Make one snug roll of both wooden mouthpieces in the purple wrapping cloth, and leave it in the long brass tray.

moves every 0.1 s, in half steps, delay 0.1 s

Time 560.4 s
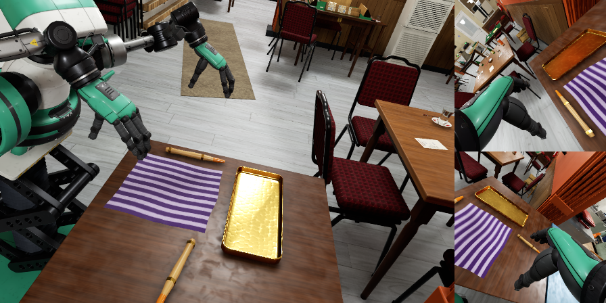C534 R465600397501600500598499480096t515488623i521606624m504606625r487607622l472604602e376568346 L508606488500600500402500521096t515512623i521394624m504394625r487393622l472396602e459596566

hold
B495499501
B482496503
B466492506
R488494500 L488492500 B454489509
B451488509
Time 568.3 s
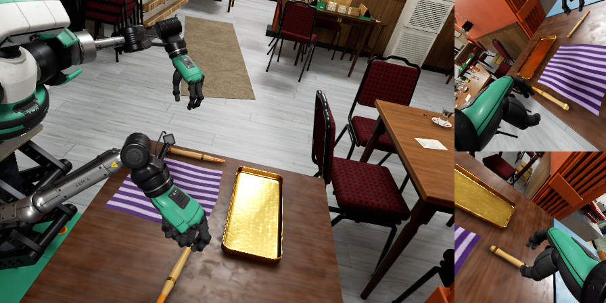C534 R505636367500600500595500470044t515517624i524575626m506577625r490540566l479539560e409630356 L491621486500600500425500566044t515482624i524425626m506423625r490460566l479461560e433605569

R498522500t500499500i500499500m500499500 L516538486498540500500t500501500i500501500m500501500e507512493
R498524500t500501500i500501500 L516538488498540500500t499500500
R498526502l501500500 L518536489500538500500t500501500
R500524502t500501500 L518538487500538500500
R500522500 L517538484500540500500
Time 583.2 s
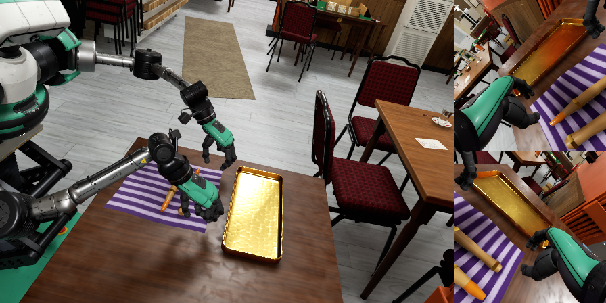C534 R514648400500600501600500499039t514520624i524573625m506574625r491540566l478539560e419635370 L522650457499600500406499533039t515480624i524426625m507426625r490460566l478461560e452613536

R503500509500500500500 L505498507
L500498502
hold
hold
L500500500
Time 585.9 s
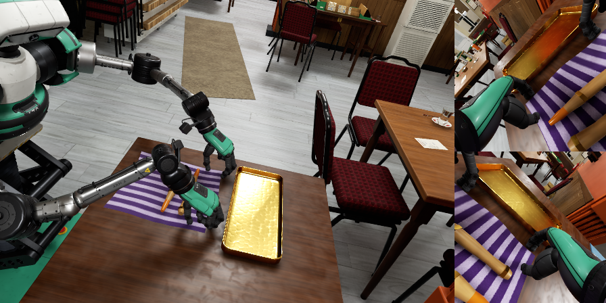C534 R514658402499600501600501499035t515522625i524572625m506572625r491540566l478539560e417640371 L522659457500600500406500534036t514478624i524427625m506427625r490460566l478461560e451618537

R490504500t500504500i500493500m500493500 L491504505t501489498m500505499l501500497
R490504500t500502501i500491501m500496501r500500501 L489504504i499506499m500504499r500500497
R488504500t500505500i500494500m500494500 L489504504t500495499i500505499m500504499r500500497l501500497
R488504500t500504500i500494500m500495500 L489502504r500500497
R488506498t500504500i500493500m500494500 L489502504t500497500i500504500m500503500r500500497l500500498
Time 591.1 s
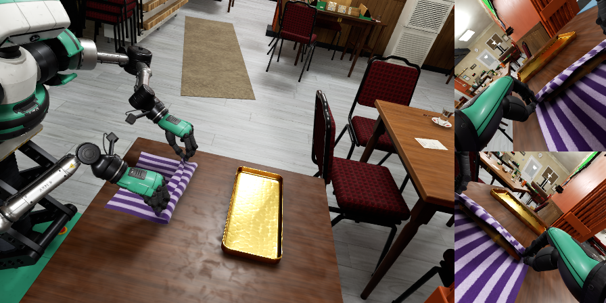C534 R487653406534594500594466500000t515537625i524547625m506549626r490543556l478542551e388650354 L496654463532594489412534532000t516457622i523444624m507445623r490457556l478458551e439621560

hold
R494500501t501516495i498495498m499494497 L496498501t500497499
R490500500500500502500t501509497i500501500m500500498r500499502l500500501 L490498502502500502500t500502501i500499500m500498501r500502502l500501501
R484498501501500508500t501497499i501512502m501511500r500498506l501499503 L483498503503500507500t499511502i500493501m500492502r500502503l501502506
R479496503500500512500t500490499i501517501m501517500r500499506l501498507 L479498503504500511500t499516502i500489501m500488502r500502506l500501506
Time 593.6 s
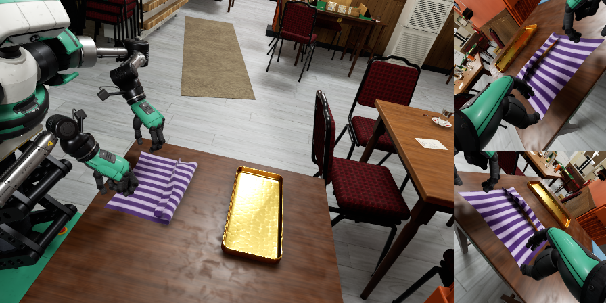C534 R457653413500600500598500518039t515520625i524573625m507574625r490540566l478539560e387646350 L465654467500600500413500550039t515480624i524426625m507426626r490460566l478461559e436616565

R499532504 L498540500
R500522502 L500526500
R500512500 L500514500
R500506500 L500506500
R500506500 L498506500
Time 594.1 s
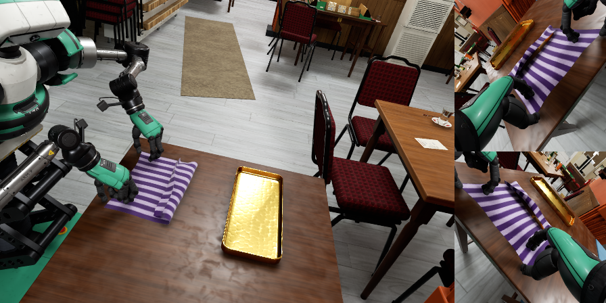C534 R457658414500600500598499518039t515520625i524573625m507574625r490540566l478539560e384648350 L465660467500600500413501550039t515480624i524426625m507426625r490460566l478461559e435618565

R500506500
R500506500
L500504502t501501500
hold
R500508500 Lt501501500
Ri500501500 L500504500m499500500
hold
R500506500t500504500i500498500m500497500 Lt501498500i500503500m500503500
R504506501t500504499i500499500m500499500 L504504499i500501500m500501500
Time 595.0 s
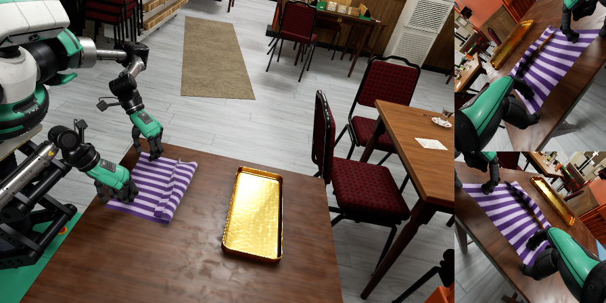C534 R457658414501600500598499518038t515520625i524573625m507574625r490540566l478539560e384648350 L465660467501600499413501550038t515480624i523427625m506427625r490460566l478461559e435618565

R508504501t501508499i500497500m500497500r500500498l501500498 L507504497t501493499i500503499m500503499r500499498l501500498
R510502502t501513498i500495499m500496499r500500497l501500497 L509502495t501489498i500505499m500505498r500500497
R512502502t501507499i500498500 L511502496t501492499i500503500m500503499r500500497l501499497
R510502502t500508498i500496499m500496499r500500497l501500497 L511502496t501492499i500504500m500504500r500500497
R510502502t500506499i500497500m500496500r500500497 L509500495t500494499i500503500m500503500r500500497l501500498
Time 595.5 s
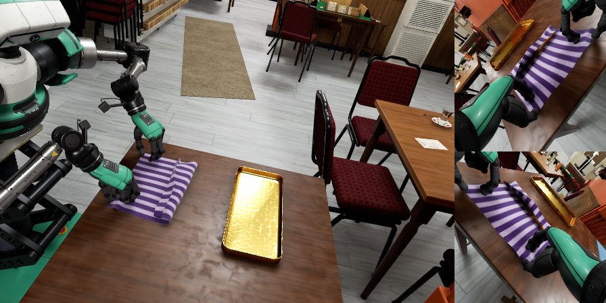C534 R460659414500600501598499518021t516531623i523567624m507568624r490540563l479539557e386648351 L467660466500600500413500550023t516471623i523433624m506432624r490460562l479460556e436619564

R510502502l500500498 L507500495t500494499m500504500r500500497l500500498
R510502502t500504499i500498500m500497499r500500497l500500498 L509502495t500495499i500502500m500504499r500500497l500500498
R510502502t500503499i500498500m500497499l500500498 L509502495i500502500l500500498
R510502502t500503500r500501497l500501498 L509502495t500497500i500502500m500503500r499499497l500499498
Rt500502500m500498500l500501498 Lt500497500i500501500l500499498
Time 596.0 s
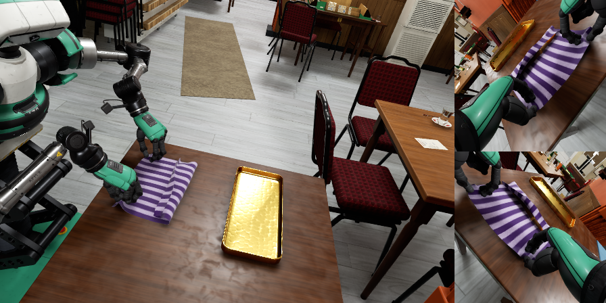C534 R462659414500600501598499518008t516538621i523560623m506562623r490540559l479540553e387649352 L468660465500600500413501550011t516464622i523439624m506437623r490460558l479460553e437619563

Rt500502500i500500501r500501498 Li500501500m500502500
Rt500502500i500500501m500498501r500501499l500501499 Lt500497499i500501500m500503499r500499499l500499499
Rt500502500i500500501l500501499 Lt500497499i500502500
Rt500503500i500499500m500497500r500501499 Lm500502500r500498499l500499499
R500502500i500498500r500501499
Rt500503499m500497499r500501499 Lt500498500i500501500m500501500
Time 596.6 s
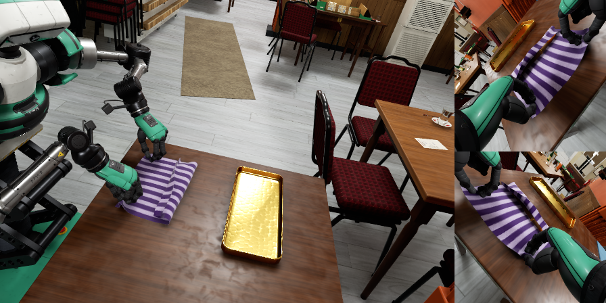C534 R462659414501600501598499518002t516542622i523558624m506559624r490542556l478542551e388649352 L469660464500600500413501550004t516460621i523441623m506441623r490457556l478458551e437619562

Ri500498500r499501499 Lm500501500
R498500500 Li500501500m500501500
Rt500502500 Lt500499500i500501500m500502500
Ri500499500r500501500 Lt500499500i500502500
Rm499498500 L500500500
Rt500503499i500498500 Lt500498500m500501500
Rm500497500 Li500501500m500502500
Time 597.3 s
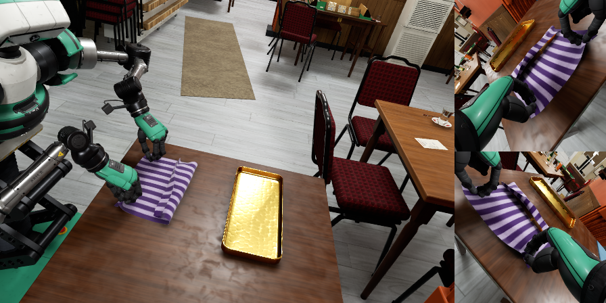C534 R462659414501600501598499518000t516543622i523557624m506557624r490543556l478542551e388649352 L469660464500600500413501550000t516457621i523444623m506443623r490457556l478458551e437619562

Ri500497499
Rt500504499 Lt500498499i500502500
R504494501500502502500 L502494498502500502500
R508484499499502506500 L506482499503498507500m500502500
R512474498496504510500m500497499 L510474498505496509500
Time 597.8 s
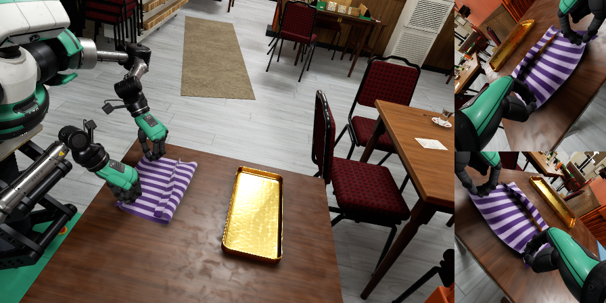C534 R463657414499600500599501517000t516543622i523557624m506557624r490543556l478542551e390648353 L469659464499600501413498549000t517456621i523445624m506445623r490457556l478458551e438619561

R512470498496504512500 L510470498505494509500
R508476499499504508500 L509478497505496507500t500498500i499502500
R504488501499502504500i499497500 Lt499507504i500498502m500500502r500503510l501503509
Lt499505504i501501502m500502502
Rt500505498i499496499 Lt499502502i501503501m500503501
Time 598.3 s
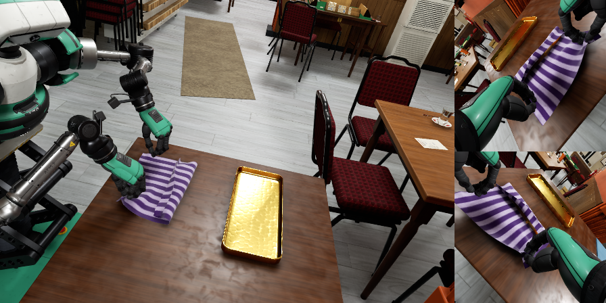C534 R464653414493600499599507514000t516542622i523556625m507556624r490543556l478542551e396647355 L471655464494600504412493547001t515461624i523444626m506446625r490460564l479461558e441617558

Rm499497499 Lt500496500i500506500m500504500
Rt500506498 Lt500496499i499503499m500502499
Lt500492497i499504498m500504498r500499498l500500498
L498498502m500503498r500500498
L495496503t500498499i500500499m500500499r500500499l500500499
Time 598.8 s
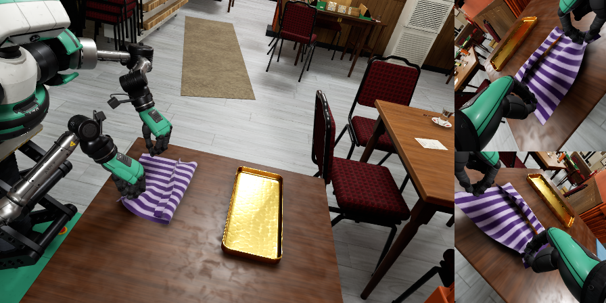C534 R464653414493600499599507514000t516542622i523556625m506556624r490543556l478542551e396647355 L471655464494600504412493547000t515457624i524448625m506449625r490460564l479461558e441617559

L489492504498502498500t500505500i500496500m500495500r500500501l500500501
L483488507497502493500t500512501i501489501m500488501r500500502
L478484511495504491500t500507501i500495501m500494501
L474484510495504493500t500509500i500492500m500492500
L476486508495502495500t500503500i500497500m500497500
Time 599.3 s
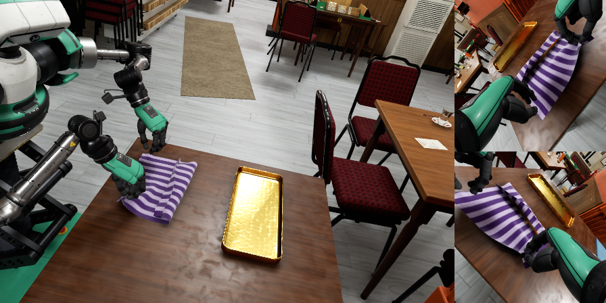C534 R464653414493600499599507514000t516542622i523556625m506556624r490543556l478542551e396647355 L467652466499600501413498549012t515467624i524440626m506440625r490460566l478461559e438616563

L483490505497502495500t500508500i500492500m500492500
L491494505t500512500i500488500m500489500
Li500490500m500490500
hold
hold
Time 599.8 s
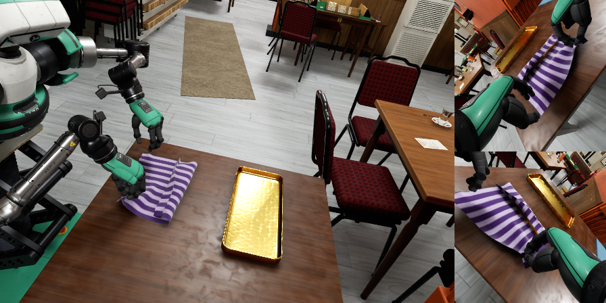C534 R464653414493600499599507514000t516542622i523556625m506556624r490543556l478542551e396647355 L464650467501600499413501550038t515480624i524427626m506427625r490460566l478461559e436616564

hold
hold
L500506498
L501516496
L503532494
L505540495
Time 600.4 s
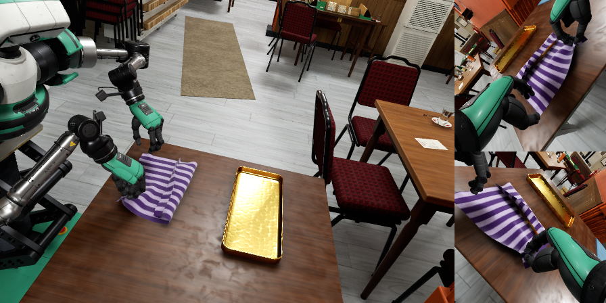C534 R464653414493600499599507514000t516542622i523556625m506556624r490543556l478542551e396647355 L465653466501600500413501550039t515480624i524426626m506426625r490460566l478461559e437617564

L503538494
L501528496
L500516498
L502508500
L500506500
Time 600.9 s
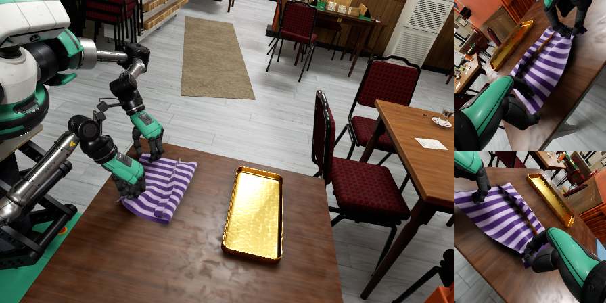C534 R464653414493600499599507514000t516542622i523556625m506556624r490543556l478542551e396647355 L465660465501600499413501550039t515480624i524427625m506426625r490460566l478461559e436620564

L500506500
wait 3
Lt500496500i500503500m500504500
L504504499i500502500m500502500
L507504497500500500500t501491499i499504499m500504499r500500497l501499498
L509502495t501488498i499506499m500504499
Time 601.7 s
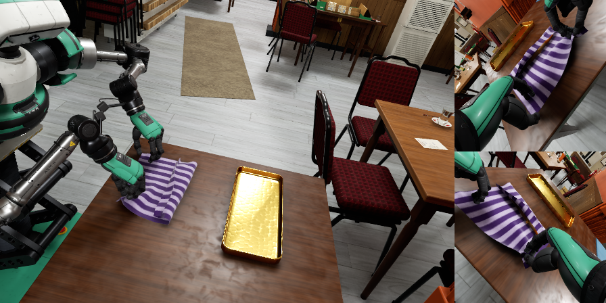C534 R464653414493600499599507514000t516542622i523556625m506556624r490543556l478542551e396647355 L466660465501600499413501550035t515479624i524429625m506429625r490460566l478461559e437620563

L509502495t501491498i499504499m500503499r500500497l501499497
L509502495t500492498i500504499m500504499r500500497
L509500495t500495500i500503500r500500497l500500498
L509500495t500496500m500503500r500500497l500500498
L509502495t500497500i500502500m500502500r500500497l500500498
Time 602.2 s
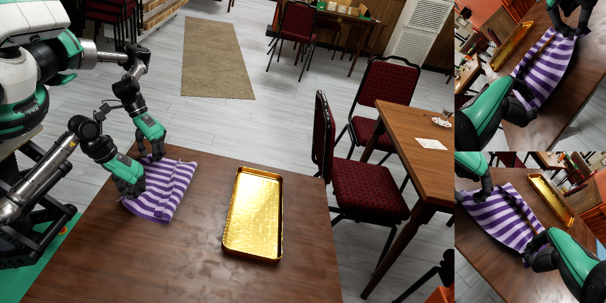C534 R464653414493600499599507514000t516542622i523556625m506556624r490543556l478542551e396647355 L468660464501600499413501550017t516467622i523436624m506434624r490460561l479460555e438620562

L507502495t500496499i500502500m500503500l500499498
L507502495i500502500m500503499r500499498l500499498
Lt500497500m500503500r500499498l500499498
Lt500497500i500501501
Lr500499499l500499499
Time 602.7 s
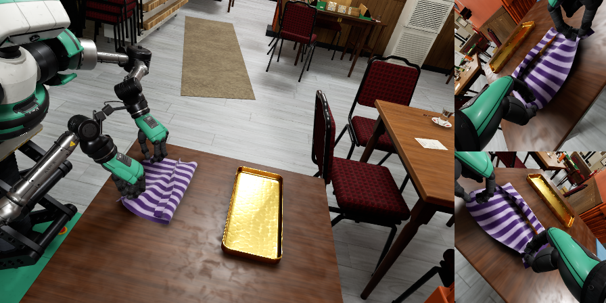C534 R464653414493600499599507514000t516542622i523556625m506556624r490543556l478542551e396647355 L470660463501600499413501550009t516463622i523441623m506439623r490459557l478459552e438621561

Lt500496499i500501500m500502500
Li500502500m500503500r499499499
Lr499499499
Lt500497499m500503499r500499499
L498500502i500502500r500499499
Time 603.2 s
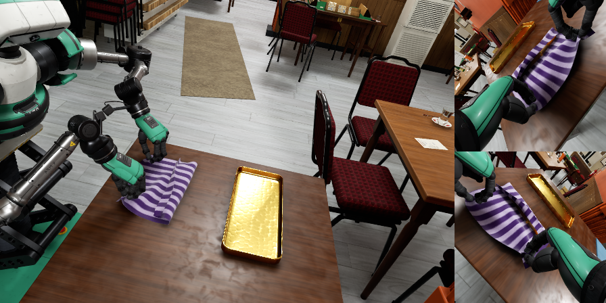C534 R464653414493600499599507514000t516542622i523556625m506556624r490543556l478542551e396647355 L470660463501600499413502550002t516460621i523443624m506442623r490458556l478458551e438621561

Lm500502500
Lt500498500
hold
Lt500497500i500502500m500501500
Lm500502500
Lt500497499i500503499
Lt500496499i500503499m500502499
L500500500m500502499
L504490499503498505500
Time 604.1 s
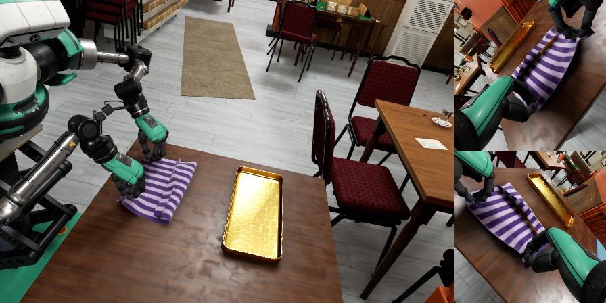C534 R464653414493600499599507514000t516542622i523556625m506556624r490543556l478542551e396647355 L470660463501600499413501550000t516458622i523445624m506445623r490457556l478458551e438621561

L509478497505496509500i499503499
L511470496505494509500
L510472498505496509500t500497499m500502500
L506482499503498507500
hold
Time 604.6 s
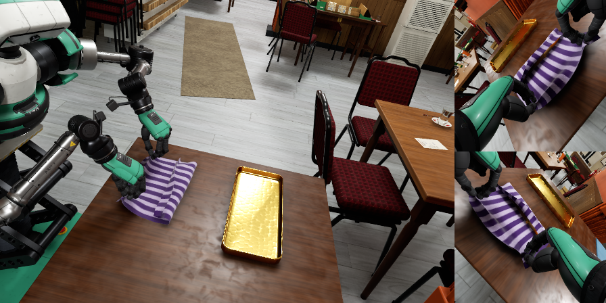C534 R464653414493600499599507514000t516542622i523556625m506556624r490543556l478542551e396647355 L472655463494600503412494547000t516457622i523445624m506446624r490457556l478458551e442618557

L500498500t500496499i500503499
hold
hold
R510492498500500502500 L510492498i499503499m499502499
R523484496 L525484496502500502500
R546472493499500506500 L548470491503500507500
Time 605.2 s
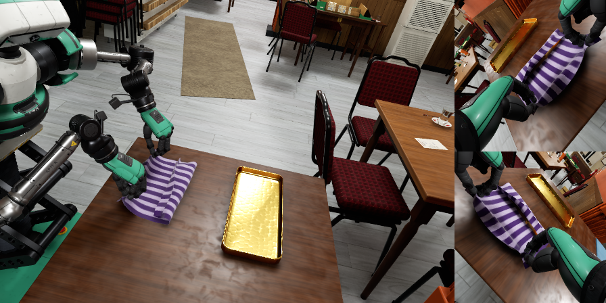C534 R466651414492600499599508514000t516542622i523556625m506556624r490543556l478542551e398646356 L474653462493600503412493547000t516457622i523445624m506446624r490457556l478458551e442618556

R564464490499500508500 L567462488505500509500m500502499
R581462486498500510500 L581462484505500509500
R589470486498502514500 L590470484504500511500e531478444
R592488484497502518500 L594488482508500515500e530480436
R594506484495500521500 L594506484509500520500
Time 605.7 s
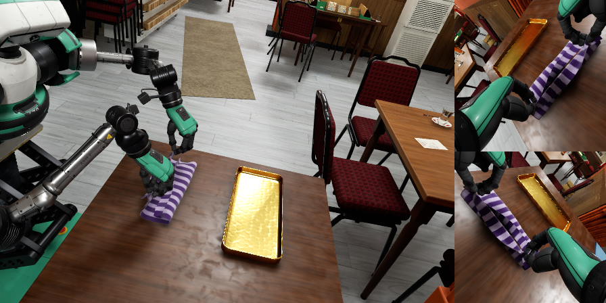C534 R486644411481598498597519514000t516542622i523556625m506556625r490543556l478542551e414638365 L494645459484598509413482546000t515457622i523446624m506446624r490457556l478458551e450613543

R585526485495500519500 L585526485509500520500
R573538487495500517500 L575538485509500518500
R560542489498500514500 L563542488508500513500
R550536492498500512500 L552540490507500509500
R540526492499500508500 L540530492505500507500
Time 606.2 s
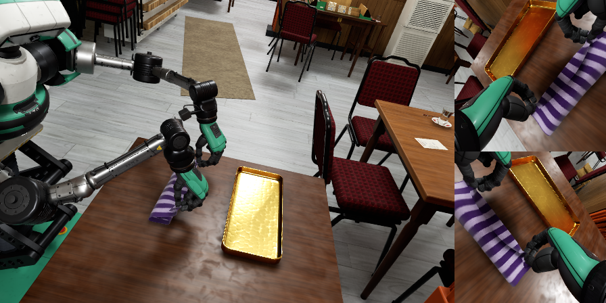C534 R503652408465594496593535514000t516542622i523556625m506556625r490543556l478542551e425630377 L512653455469594516417465544000t515457622i523446624m506446624r490457556l478458551e454613524

R531516495497500504500 L531518495503500505500
R517508497 L517506497502500502500
L506502499
hold
hold
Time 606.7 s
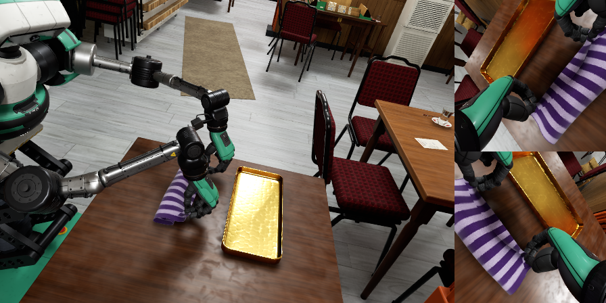C534 R507654407463593494592537513000t516542622i523556625m506556625r490543556l478542551e427628380 L516656455467593518418462543000t515457622i523446624m506446624r490457556l478458551e455613518

R500500500
R502500498t500504499i500498499m500498499r500500501 L502500500t500497499i500502500m500501500r500500501
R506500499t499496501i500503500m500503500r500499502l501498502 L506502499498500498500t500505501i500496501m500495501r500502503l501502502
R512500498501500494500t499487502i501509501m501509501r500499505l500499504 L512502498495500493500t500513502i501490501m500489501r500502506l501502506
R517502497502500486500t499484502i501510501m501511501r500498505l500498505 L516502499494500487500t499516502i501488501m500488501r500502509l501502507
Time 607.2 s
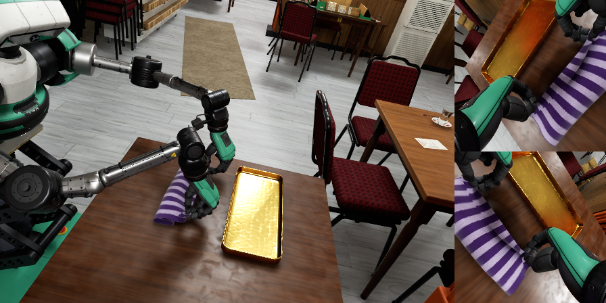C534 R508655407464593495592536513006t515538623i523560625m506559625r490542558l478540553e427627380 L518656454469594516417465544006t515462623i523442625m506441624r490459559l479460554e455613518

R519502495503500478500 L520500499491500480500
R521500495504500474500r500500502l501500502 L521498497489500478500r500500504l500501503
R521496495504500472500r500500502l501500502 L525498498488500476500t500502500
R523498497505500470500r500500502 L525498498486498473500e494508538
R516490499504500476500t500496500i500504500m500503500r500500502l500500502 L517486505487498478500t500504500i500496500m500496500
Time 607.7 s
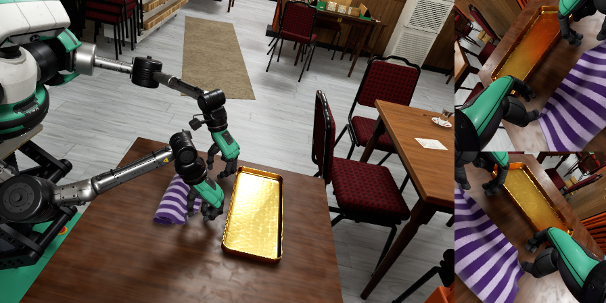C534 R514655405485599498598515514026t515526625i524567625m507568626r490541563l479539558e423632376 L524656453487599507413485546026t515474624i524433625m506433625r490460566l479461559e454616526

R505476509502500486500t500491500i500510500m500509500r500500502l500500502 L504464513492500487500
R491458521501502494500t500496500i500504500m500504500 L489446533497502495500t500505500i500495500m500495500
R480450537500506498500t500493500i500506500m500506500r500499501 L473436556498506498500t500505500i500495500m500495500
R467456554500512498500t500490500i500509500m500509500r500499501 L463440579499510496500
R455472568499520494500t500485500i500515500m500515500e499508504 L459452593497514495500
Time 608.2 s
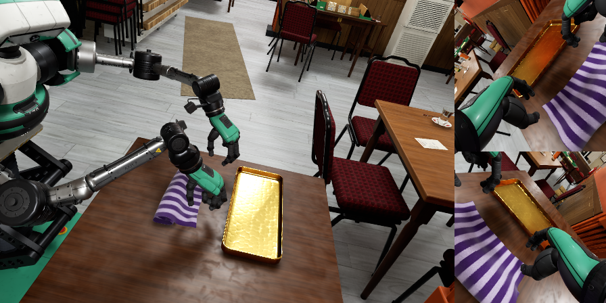C534 R512646412492600499599508510046t515516625i524577626m507577626r490540566l478539560e423632376 L521644463495600503413494550039t515480624i524426626m506426625r490460566l479461559e451613539

R448488575499524492500t500485500i500515500m500515500 L456462600497516495500
R445496576499526492500 L456464602497516495500e448492599
R450498573501526494500 L456466598497516495500
R456498564501522494500 L459468593496516497500
R464500547501518496500 L466474576498514498500
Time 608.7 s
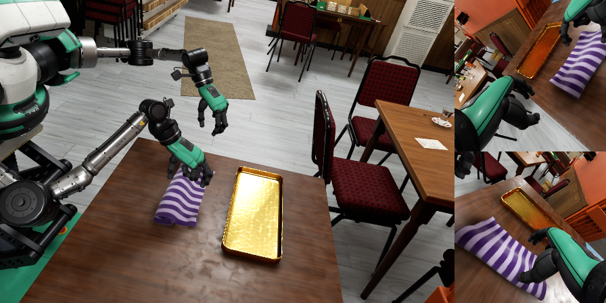C534 R500644430499600500599501488076t515501625i524592626m507592626r490540566l478539560e423637379 L510636487500600500421499561041t515481624i524425626m506425625r490460566l479461559e438612563

R477500533500512498500 L475482553
R487500516 L485492528500504500500
L494496511
hold
R500498500500500500500
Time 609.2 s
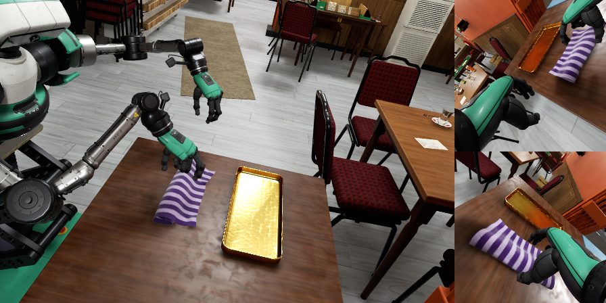C534 R497645434500600500599500483076t515501625i524592626m507592626r490540566l478539560e424638382 L507633495500600500423500564041t515481624i524425626m506425625r490460566l479461559e433612569

hold
R500500500
R500514500
R500528498500502500500
R499548494500504500500
R499560492500504500500
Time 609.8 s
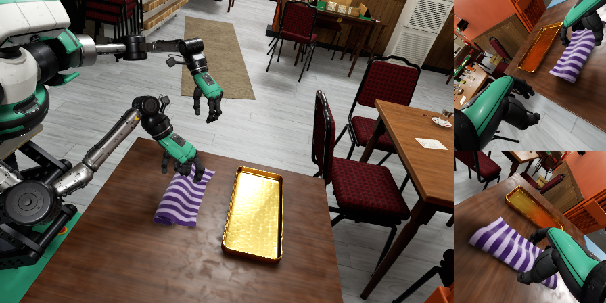C534 R497650434500600500598500482076t515501625i524592626m507592626r490540566l478539560e422640381 L507633495500600500423500564041t515481624i524425626m506425625r490460566l479461559e433612569

R499556494500504500500
R501542496
R500524498
R500512498
Rm499501500
